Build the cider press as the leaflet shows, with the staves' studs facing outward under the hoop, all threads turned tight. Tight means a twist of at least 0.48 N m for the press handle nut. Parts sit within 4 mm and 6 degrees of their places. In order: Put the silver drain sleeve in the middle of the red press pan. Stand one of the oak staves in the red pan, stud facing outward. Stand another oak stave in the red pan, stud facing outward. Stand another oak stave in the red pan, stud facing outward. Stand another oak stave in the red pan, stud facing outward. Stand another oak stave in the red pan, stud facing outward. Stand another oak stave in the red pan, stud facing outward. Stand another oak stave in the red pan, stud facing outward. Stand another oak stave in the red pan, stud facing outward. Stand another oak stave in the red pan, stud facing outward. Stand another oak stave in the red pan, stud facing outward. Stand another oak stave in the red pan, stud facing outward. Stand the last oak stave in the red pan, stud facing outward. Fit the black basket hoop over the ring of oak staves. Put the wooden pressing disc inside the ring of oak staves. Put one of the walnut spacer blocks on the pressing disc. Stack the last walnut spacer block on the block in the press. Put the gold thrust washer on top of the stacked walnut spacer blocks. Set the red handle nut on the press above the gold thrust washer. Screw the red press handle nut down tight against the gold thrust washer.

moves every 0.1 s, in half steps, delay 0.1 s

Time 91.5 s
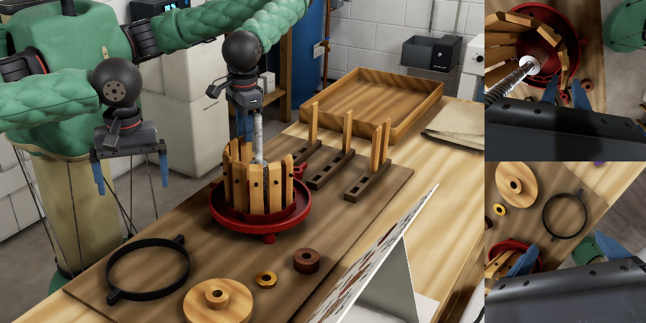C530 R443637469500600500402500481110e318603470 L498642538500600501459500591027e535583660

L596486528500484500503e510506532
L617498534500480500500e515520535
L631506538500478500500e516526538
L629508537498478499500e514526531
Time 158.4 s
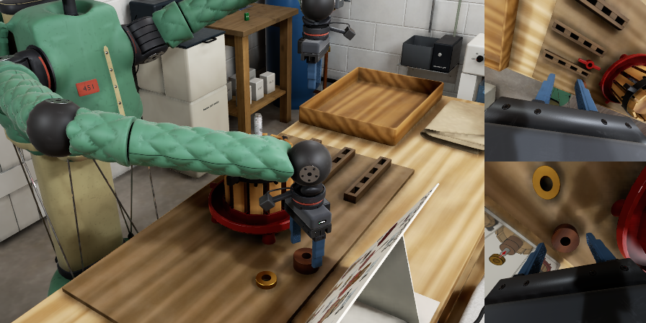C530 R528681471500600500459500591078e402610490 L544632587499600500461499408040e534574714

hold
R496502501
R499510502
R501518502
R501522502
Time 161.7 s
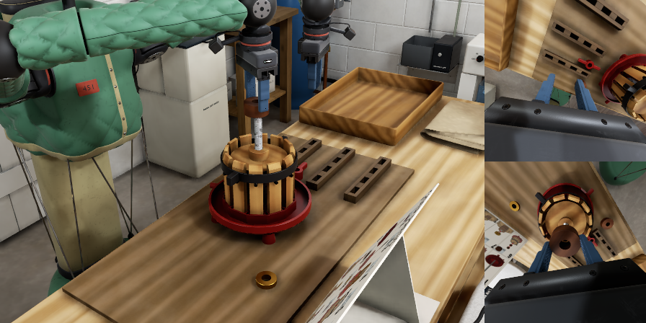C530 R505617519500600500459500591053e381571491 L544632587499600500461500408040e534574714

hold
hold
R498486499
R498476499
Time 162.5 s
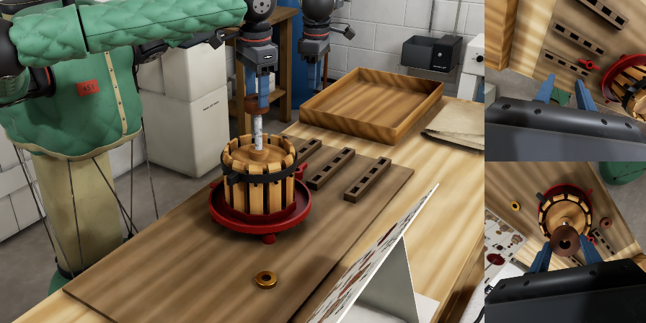C530 R505614520500600500459500591053e381570491 L544632587499600500461499408040e534574714

R500502500
R498504499
hold
R496498501
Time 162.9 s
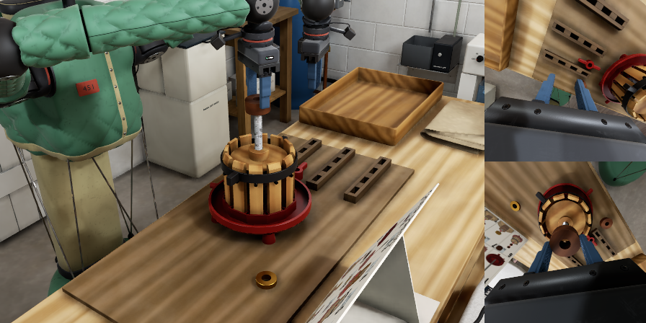C530 R505615520499600500459500591053e382570491 L544632587499600500461499408040e534574714

hold
hold
hold
hold
R496500499498500501500
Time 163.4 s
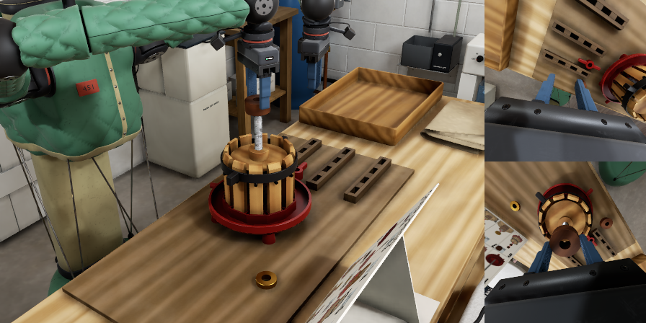C530 R505615520499600500459500591053e382570491 L544632587499600500461499408040e534574714

R496504499497500503500
R498508501
R498508501499500502500
R496508501
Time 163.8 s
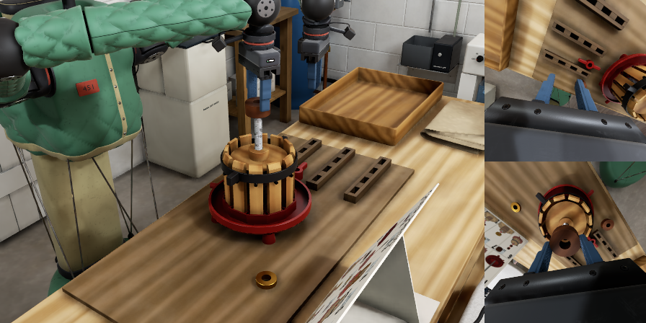C530 R505617520497600498459500591053e383571492 L544632587499600500461499408040e534574714

R496508501
R496506499
hold
hold
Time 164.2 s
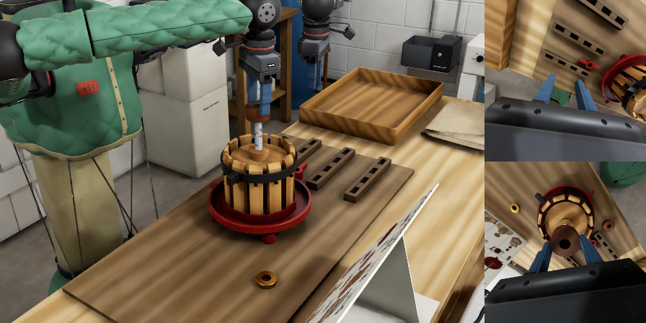C530 R505619520497600498459500591053e383571491 L544632587499600500461499408040e534574714

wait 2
R496504501
R496514501
R496528501
R498538499
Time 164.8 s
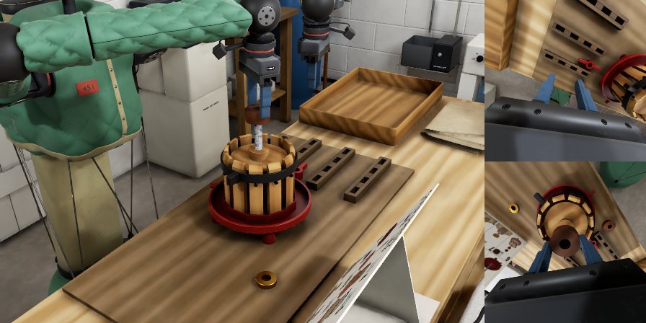C530 R505622520497600498459500591053e383573491 L544632587499600500461499408040e534574714

R496548499e516526496
R496550501
R496548501
R496542501
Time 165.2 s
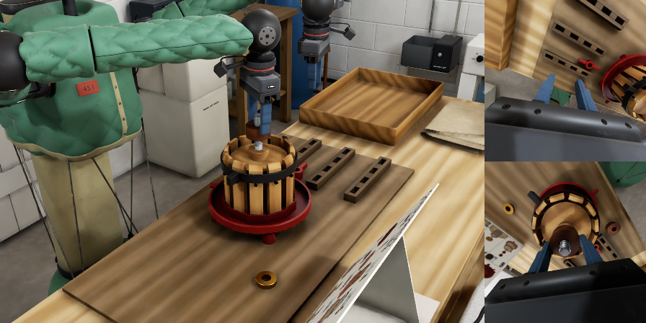C530 R505633520497600498459500591053e383577489 L544632587499600500461499408040e534574714

R498530499
R498520499
R496508499
hold
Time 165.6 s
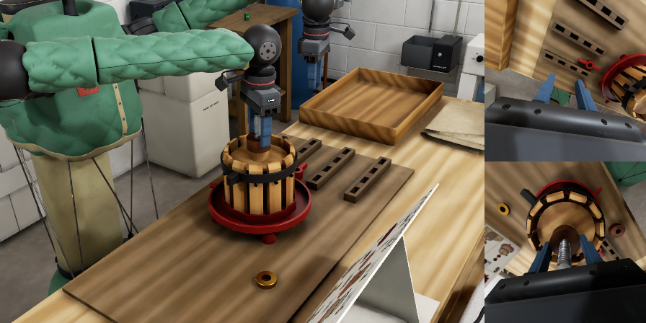C530 R505639520497600498459500591053e384579488 L544632587499600500461499408040e534574714

hold
hold
R498496501500500500521
hold
hold
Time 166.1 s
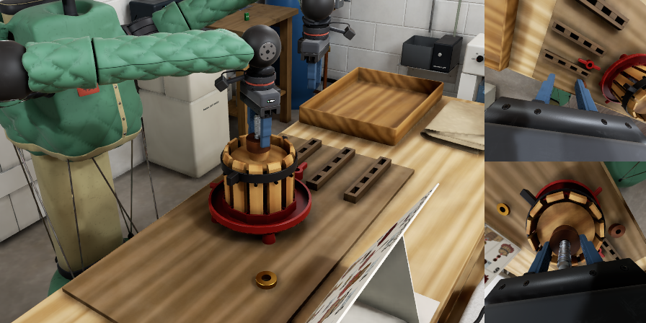C530 R505639520497600498459500591059e384579488 L544632587499600500461499408040e534574714

hold
hold
hold
R496488499 L492500498500500500538
R496470499 L485506496
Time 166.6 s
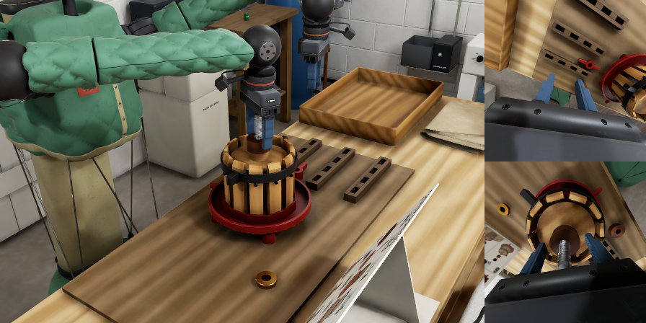C530 R505638520497600498459500591074e384579488 L544632587499600500461499408043e534574714

R493444496 L475514493
R486422490 L467520491
R472424473501500498500e483478501 L458526488e504500470
R454446451e464490488 L449534483501500498500
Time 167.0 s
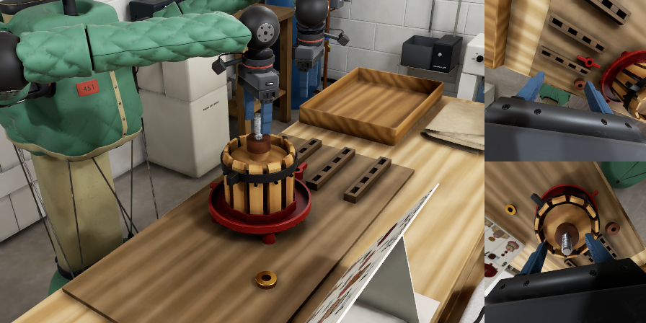C530 R503625517497600498459500591074e380574489 L538637585499600500461499408078e534574712

R435478429e445508474 L443540481
R421502413e431524464 L442546479
R413516404501500498500e422530461 L440548478
R408518401e416534461 L437550480
